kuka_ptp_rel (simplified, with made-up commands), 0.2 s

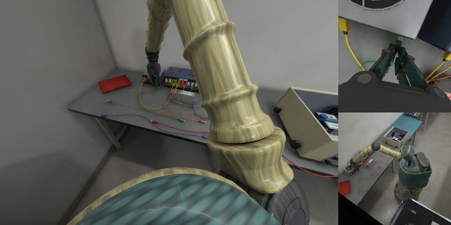R joints 136 1 -7 87 6 -50 35, 843 -284 56, 0 1 -100, -70 -72 0, 12. Torso joints 478. Base. Head -27 46. Camera 122 -36 527, 62 -31 -72, -45 -89 0

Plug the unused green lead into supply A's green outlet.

PTP_REL {A1 -0.42, A2 0.30, A3 -0.16, A4 -0.89, A5 -0.13, A6 -0.45, A7 -0.17}
GRIP(0.0)
